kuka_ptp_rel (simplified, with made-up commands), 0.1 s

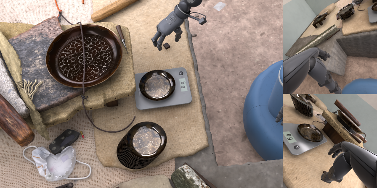R joints -40 64 -4 93 -38 -21 122, 284 -584 71, 7 -4 -100, 90 -42 8, 65, tips 17 6 123, 27 87 124, 6 88 124, -13 40 67. L joints 11 7 -72 106 -31 -88 70, 285 -43 111, -7 0 -100, -100 0 7, 96, tips 17 13 122, 29 -106 123, 6 -107 125, -18 -107 121. Torso joints 194. Camera 1073 64 1420, -34 -37 -86, -63 77 -8

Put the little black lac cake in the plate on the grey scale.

R: PTP_REL {A1 -0.80, A2 -0.41, A3 1.71, A4 -1.66, A5 -1.19, A6 3.76, A7 -0.21}
R: GRIP(65.0)
L: PTP_REL {A1 0.01, A2 0.00, A3 0.00, A4 0.11, A5 -0.01, A6 -0.09, A7 -0.05}
